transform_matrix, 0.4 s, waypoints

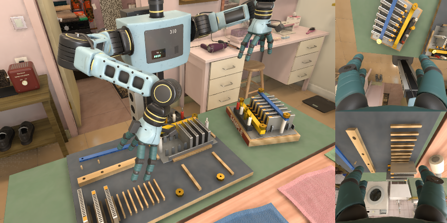R 529 -368 145, -6 -50 -86, 99 -11 0, 112, tips 18 -65 131, 19 65 131, -19 65 131, -19 -65 131. L 407 246 292, 0 0 -100, 0 -100 0, 112, tips 19 66 131, 19 -66 131, -19 -66 131, -19 66 131. Base. Camera 964 -510 607, -71 43 -56, 53 85 -3
right matrix: 0.091 0.994 -0.058 0.529 0.856 -0.108 -0.505 -0.368 -0.508 -0.004 -0.861 0.145; gripper: 0.112; thumb: 0.018 -0.065 0.131; index: 0.019 0.065 0.131; middle: -0.019 0.065 0.131; ring: -0.019 -0.065 0.131
left matrix: 1.000 0.000 -0.001 0.407 0.000 -1.000 0.000 0.246 -0.001 0.000 -1.000 0.292; gripper: 0.112; thumb: 0.019 0.066 0.131; index: 0.019 -0.066 0.131; middle: -0.019 -0.066 0.131; ring: -0.019 0.066 0.131
base: 0.000 0.000 0.000

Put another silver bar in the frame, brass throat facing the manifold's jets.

right matrix: 0.085 0.995 -0.060 0.570 0.822 -0.105 -0.560 -0.473 -0.564 -0.002 -0.826 0.127; middle: -0.019 0.064 0.132; ring: -0.019 -0.065 0.132
